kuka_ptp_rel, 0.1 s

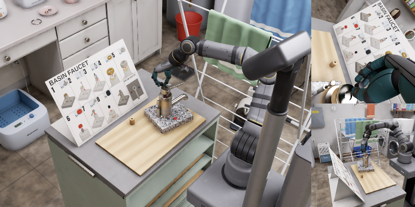R joints 84 43 94 98 -30 52 -23, 502 -53 205, -1 0 -100, 85 53 -1, 10, tips 15 30 104, 20 51 105, 5 54 104. Torso joints 534. Base. Camera -319 912 1212, 50 -56 -66, -75 -66 0

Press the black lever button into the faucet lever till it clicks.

PTP_REL {A1 0.12, A2 -0.08, A3 0.12, A4 0.05, A5 0.08, A6 0.03, A7 0.02}
GRIP(10.6)
SET_thumb({thumb_x -1.5, thumb_y 0.7, thumb_z -0.2})
